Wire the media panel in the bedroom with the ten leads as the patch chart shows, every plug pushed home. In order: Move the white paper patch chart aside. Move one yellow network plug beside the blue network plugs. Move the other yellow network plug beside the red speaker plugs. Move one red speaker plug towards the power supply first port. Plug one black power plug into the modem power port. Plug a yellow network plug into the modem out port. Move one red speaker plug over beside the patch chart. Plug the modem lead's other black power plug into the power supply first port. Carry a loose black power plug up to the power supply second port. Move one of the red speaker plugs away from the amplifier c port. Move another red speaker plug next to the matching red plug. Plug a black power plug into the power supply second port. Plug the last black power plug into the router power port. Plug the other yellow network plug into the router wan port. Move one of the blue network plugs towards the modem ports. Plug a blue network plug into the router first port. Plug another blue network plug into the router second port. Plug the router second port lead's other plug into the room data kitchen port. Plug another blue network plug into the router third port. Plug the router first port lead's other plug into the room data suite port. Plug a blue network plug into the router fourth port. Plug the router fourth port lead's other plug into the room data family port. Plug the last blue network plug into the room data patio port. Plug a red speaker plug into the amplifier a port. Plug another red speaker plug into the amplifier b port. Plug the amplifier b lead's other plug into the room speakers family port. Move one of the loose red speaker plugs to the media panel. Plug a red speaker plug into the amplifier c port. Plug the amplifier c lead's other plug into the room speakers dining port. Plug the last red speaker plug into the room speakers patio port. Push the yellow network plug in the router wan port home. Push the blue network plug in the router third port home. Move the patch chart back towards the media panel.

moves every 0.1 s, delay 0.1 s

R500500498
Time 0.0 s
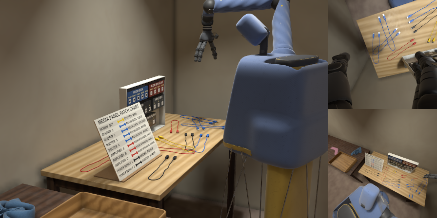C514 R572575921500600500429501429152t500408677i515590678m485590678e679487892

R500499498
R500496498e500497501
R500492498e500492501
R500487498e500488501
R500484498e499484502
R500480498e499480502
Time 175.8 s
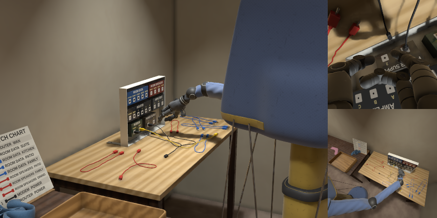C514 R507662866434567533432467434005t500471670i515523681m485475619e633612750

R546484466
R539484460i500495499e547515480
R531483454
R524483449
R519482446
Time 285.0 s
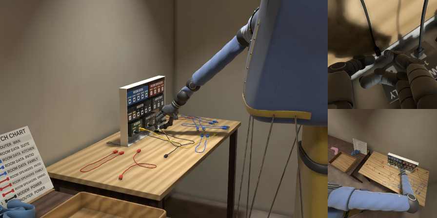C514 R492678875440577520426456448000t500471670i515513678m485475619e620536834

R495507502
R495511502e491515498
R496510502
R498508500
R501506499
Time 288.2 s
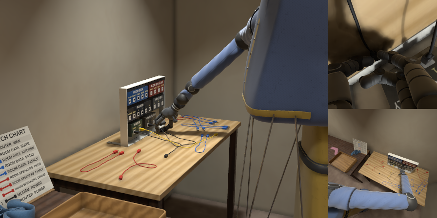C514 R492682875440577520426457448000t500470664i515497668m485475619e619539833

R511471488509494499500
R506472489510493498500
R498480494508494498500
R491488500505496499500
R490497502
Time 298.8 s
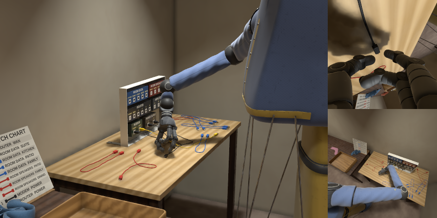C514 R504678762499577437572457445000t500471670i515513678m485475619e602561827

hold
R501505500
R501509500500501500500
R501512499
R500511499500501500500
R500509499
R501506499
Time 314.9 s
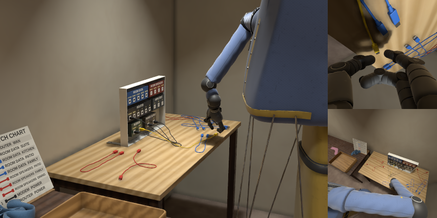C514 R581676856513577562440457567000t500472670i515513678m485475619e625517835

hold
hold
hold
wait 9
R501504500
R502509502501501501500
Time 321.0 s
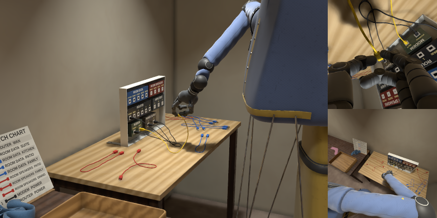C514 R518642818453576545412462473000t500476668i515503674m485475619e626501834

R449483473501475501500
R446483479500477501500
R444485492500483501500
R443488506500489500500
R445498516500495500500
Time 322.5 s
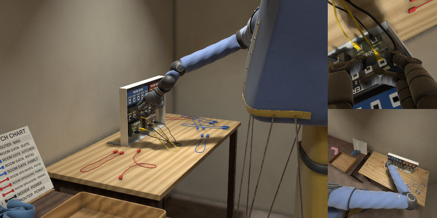C514 R467645815438575522432462437000t500476668i515503674m485475619e617539833

R497498505499497500500
R496498505499497500500
R497499502
R498500501
R498501500
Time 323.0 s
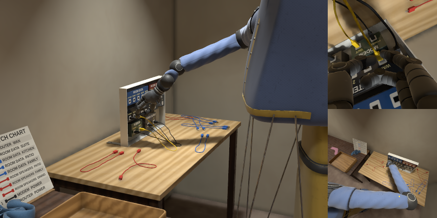C514 R465644817437576519434461435000t500476668i515503674m485475619e617539833

R498500500
R498499500
hold
R499500499500500499500
hold
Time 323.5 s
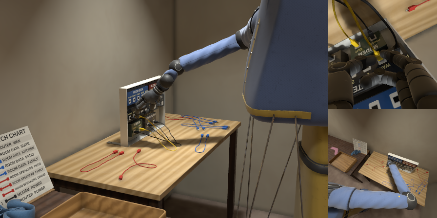C514 R464644818438576519434462435000t500476668i515503674m485475619e617540833

hold
R500500499
hold
R500500499499500499500
R499500499
R499500499502500503500
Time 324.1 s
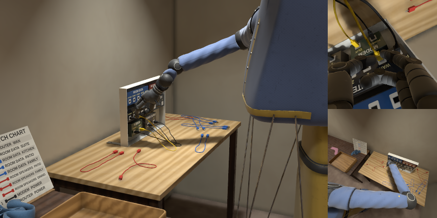C514 R464644818439577518433462436000t500476668i515503674m485475619e616540833

R500500499504500508500
R502501499505500510500
R502500499504500509500
R502500499503500506500
hold
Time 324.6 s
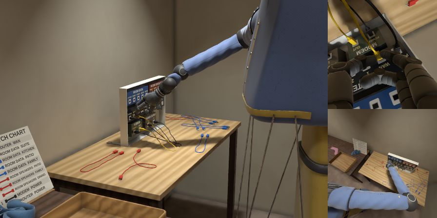C514 R464644818430568522438458433000t500475668i515503674m485475619e619539833

hold
hold
R500499499t500511499
Rt500518496
Rt500525491
Rt500527488
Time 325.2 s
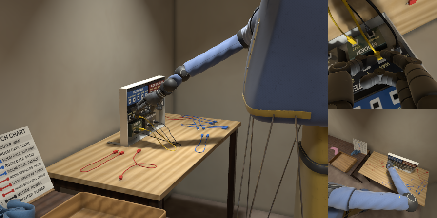C514 R464644818429567523439458433000t500478669i515505675m485475619e619538833

hold
Rt500522489
hold
hold
hold
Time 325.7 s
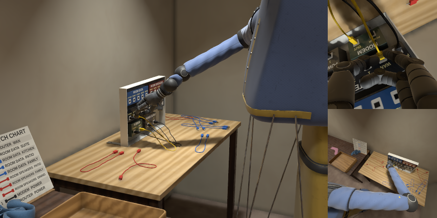C514 R464644818430567523438458433000t500482669i515509676m485475619e619538833

R496499499500500501500
R494499501
R492499502
R490499502
R489499502
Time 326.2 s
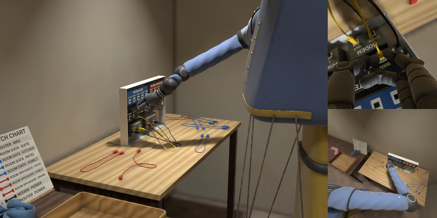C514 R464644818430568523438459433000t500483669i515509676m485475619e619539833

R489500502
hold
hold
Rt500498501
Rt500498498
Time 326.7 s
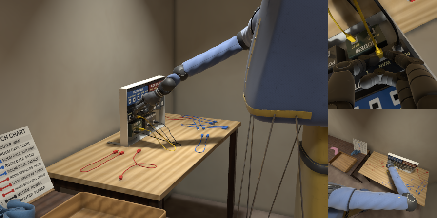C514 R462644819430568523438459433000t500482669i515509676m485475619e618541833

Rt500499496
R497502501499501501500
Rt500508494
Rt500516493
R499501501
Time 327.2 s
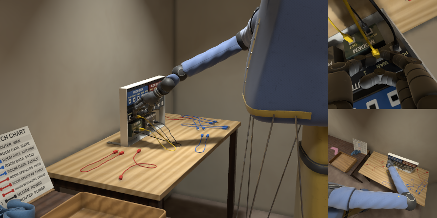C514 R460644819430567523438458434000t500475667i515502673m485475619e618541833

R499500500
R498500499
R497499499
R497499500t500506502
R497499502t500513500
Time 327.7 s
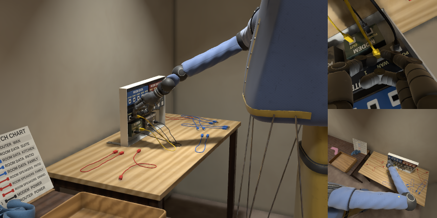C514 R461644819430567523438458434000t500476667i515503673m485475619e618541833

R496501503t500519497
R496502502t500525492
R495502501t500527488
R494502500t500525488
R493501499
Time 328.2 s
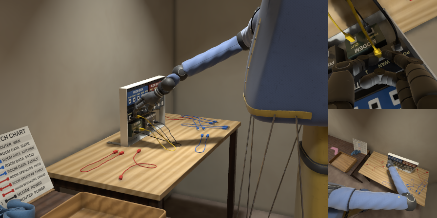C514 R461644820430568523438458434000t500481670i515507675m485475619e618541833

R493500499
hold
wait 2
R493500500
R493499501
R492499502
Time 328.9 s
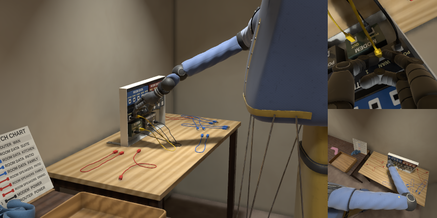C514 R461643820430568523438459434000t500481670i515507675m485475619e618541833

hold
R492500503
R491501502
hold
hold
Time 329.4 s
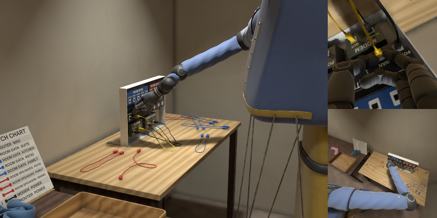C514 R461644820430568523438458434000t500482669i515508675m485475619e618541833

R492500501
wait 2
R492499501
hold
R492498502
R491498503
R491498504
R490499505t500499500
R490500505t500500497
R490500504t500500496
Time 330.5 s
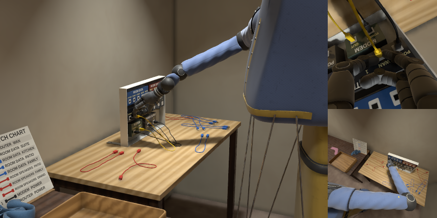C514 R461643820430568523438458434000t500480669i515507674m485475619e618541833

Rt500504495
R493501506t500510494
Rt500517492
Rt500524490
R500500499500500500500t500528488
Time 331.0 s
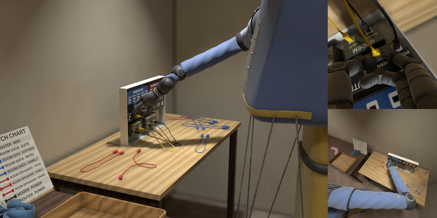C514 R460644820430568523438458434000t500478665i515505673m485475619e617542833

Rt500528488
Rt500529487
Rt500529485
Rt500528486
R495499497t500525487
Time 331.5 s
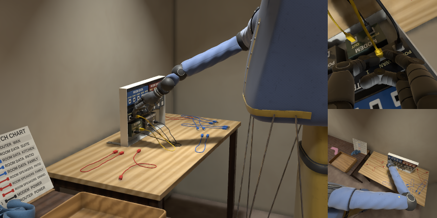C514 R461644820431568523437458434000t500483668i515510675m485475619e618541833

R491498497500499502500t500522488
R488498498500498503500t500519490
R487497499t500516491
R487497501500499502500t500514492
R487498502t500513492
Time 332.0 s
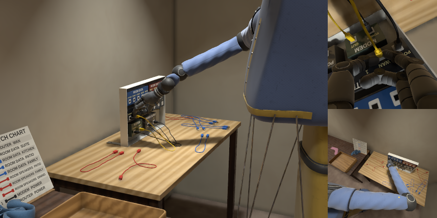C514 R461644820430568523438458434000t500481668i515508675m485475619e618542833

R487499503
Rt500516492
Rt500520490
Rt500523489
R499501499500500500500t500526488
Rt500529486
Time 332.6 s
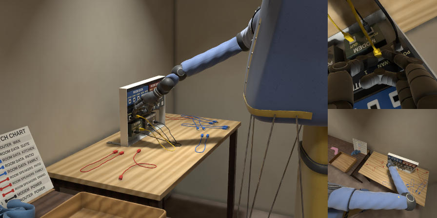C514 R460644820430568523438458434000t500479667i515506674m485475619e617543833

Rt500529486
hold
Rt500526487
R494500498t500522488
R490499498499498502500t500519490
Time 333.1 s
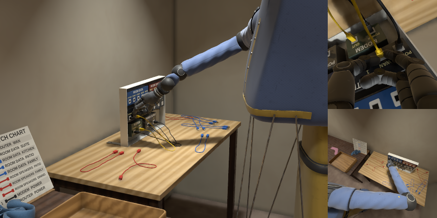C514 R461644820431568524437459434000t500484668i515510676m485475619e617542833

R487498499499498503500t500516491
R487498500t500513492
R487498501t500512493
R487499503t500512493
Rt500514492
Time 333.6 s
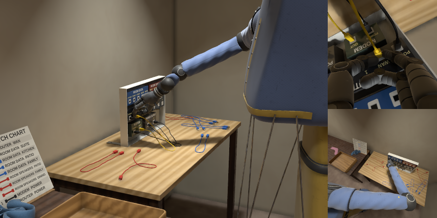C514 R460644820430568522438458434000t500480667i515507675m485475619e617542833

Rt500517491
R499501499500500500500t500521490
Rt500525488
R499501499t500528487
Rt500529486
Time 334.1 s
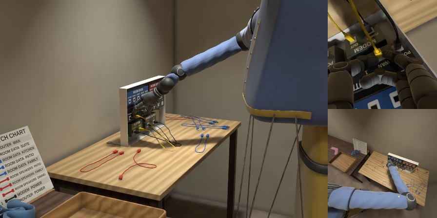C514 R461644820431568523437459434000t500482667i515508675m485475619e617541833

R497500498t500529485
Rt500526486
R493499497t500523488
R489498498500499502500t500519489
R487498499500499503500t500516491
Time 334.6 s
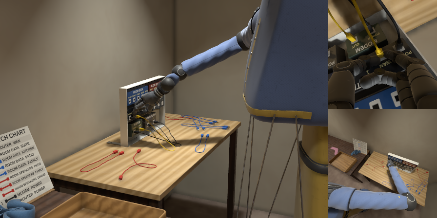C514 R461644820431568523437459434000t500484668i515510676m485475619e618542833

R487497500t500514492
R488498502t500513492
R488499503t500513492
R488499503t500515492
R488500503t500518491
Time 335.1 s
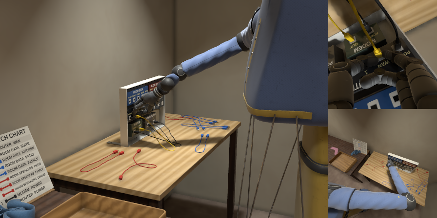C514 R460644820430568523438458434000t500479666i515506674m485475619e617543833

Rt500521490
Rt500525488
R499501499500500500500t500528487
Rt500529486
Rt500529485
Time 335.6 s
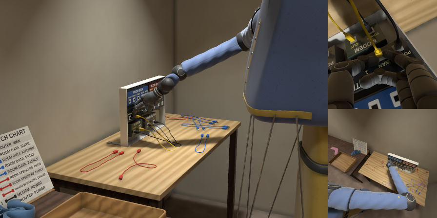C514 R461644820431568523437459434000t500482667i515509675m485475619e617542833

Rt500527486
Rt500525487
R494500497t500522488
R490499498499499502500t500518490
R487498498499499503500t500515491
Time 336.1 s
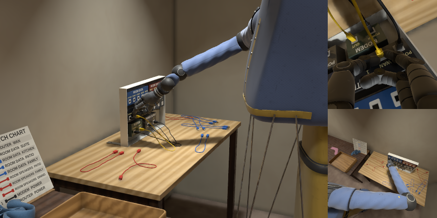C514 R461644820431568523437459434000t500484668i515510676m485475619e618542833

R487498499t500513492
R487498501t500512493
R488499503t500514492
R488500504500499502500t500502502
R488500503t500506501
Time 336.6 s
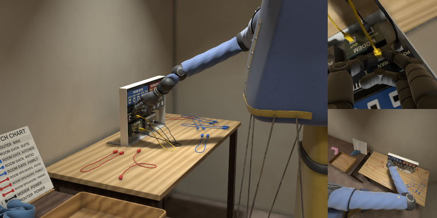C514 R460644820430568523438458434000t500479667i515506674m485475619e617543833

Rt500511499
Rt500518495
Rt500523491
R499501499500500500500t500527488
Rt500529486
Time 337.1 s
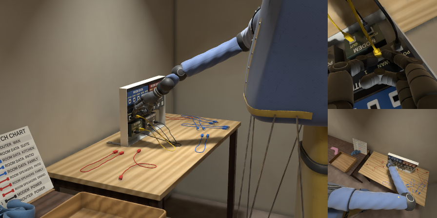C514 R461644820431568524437459434000t500481668i515508675m485475619e617543833

Rt500529486
Rt500527486
R495500497t500525487
R494500497t500522488
R490499497499498502500t500519490
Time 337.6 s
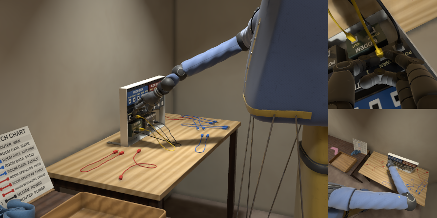C514 R461644820431568524437459434000t500484668i515510676m485475619e618542833

R487498498499498503500t500516491
R486498499499498503500t500514492
R486498501t500513492
R487498502
Rt500517491
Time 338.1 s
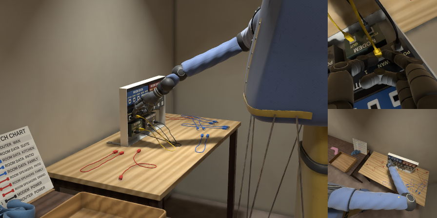C514 R460644820430568523438458433000t500479667i515507675m485475619e618543833

Rt500520490
R499501499500500500500t500524489
Rt500527487
Rt500529486
Rt500529485
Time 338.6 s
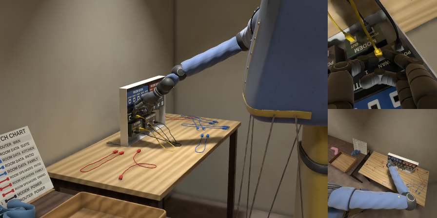C514 R461644820431568523437459434000t500482667i515509675m485475619e617542833

Rt500528486
Rt500526487
R493499497t500523488
R489498498499498503500t500520489
R487498499t500516491
R487497500t500514492
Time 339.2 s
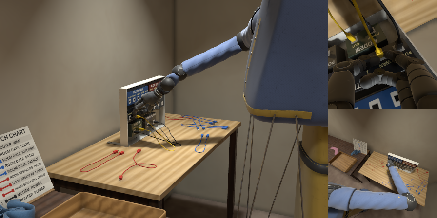C514 R461644820430568523438459433000t500483668i515510676m485475619e618542833

R487497501t500512492
R487499503
Rt500515492
Rt500519491
Rt500522489
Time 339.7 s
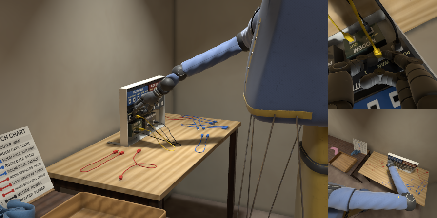C514 R460644820430568522438458433000t500479666i515506675m485475619e617542833

R499501499500500500500t500525488
Rt500528487
Rt500529486
R497500498
Rt500527486
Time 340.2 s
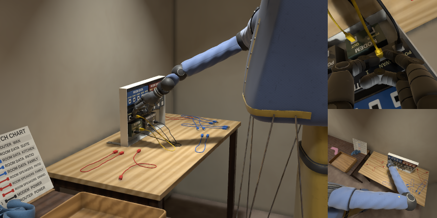C514 R461644820431568523438459434000t500484668i515510676m485475619e618541833

R494500497t500523488
R490499498499499502500t500520489
R487498498499499503500t500517490
R487497500t500514492
R487497501t500512492
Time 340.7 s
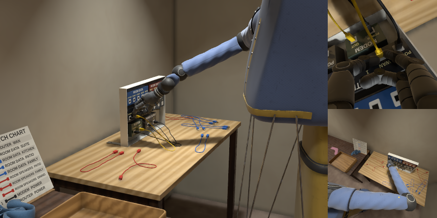C514 R461644820430568523438458433000t500482668i515509676m485475619e618542833

R488498503t500512493
R488499503t500514492
R488500503t500517491
Rt500521490
Rt500525488
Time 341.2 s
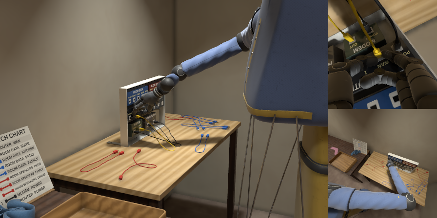C514 R460644820430568522438458434000t500479666i515506674m485475619e617543833

R499501499500500500500t500529486
hold
Rt500529485
Rt500528486
Rt500527486
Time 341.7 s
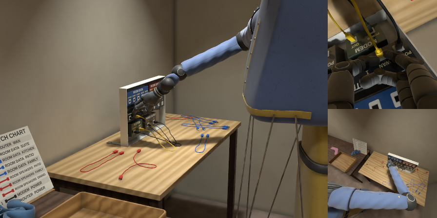C514 R461644820431568523437459434000t500483667i515510676m485475619e618542833

hold
R492500497
R488499497499499503500
R486498498
R486497499
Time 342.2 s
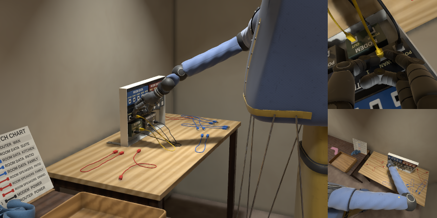C514 R461644820430568523438459434000t500484668i515511676m485475619e618542833

R486498500
R485498501
R485499501t500495501
Rt500495499
R485500501t500497497
R488501503500499502500t500506495
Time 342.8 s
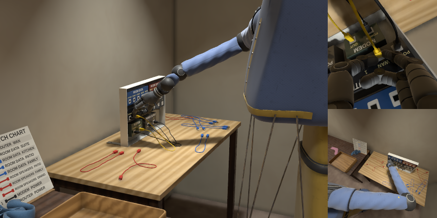C514 R460643819430568523438458434000t500477667i515505675m485475619e617543833

Rt500516492
Rt500523491
hold
hold
hold
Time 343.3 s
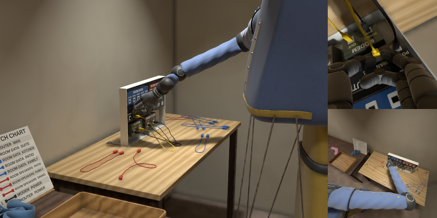C514 R459644819430568522438458433000t500476665i515503673m485475619e617543832

R499501499500500500500
hold
Ri500483491
hold
hold
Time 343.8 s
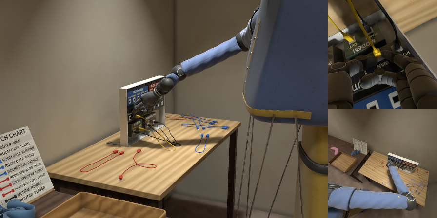C514 R460644820430568522438458433000t500478665i515505674m485475619e617542833

R496500500500500501500
R494499501
R493498502500500502500
R493498503
R493498504
R492499505
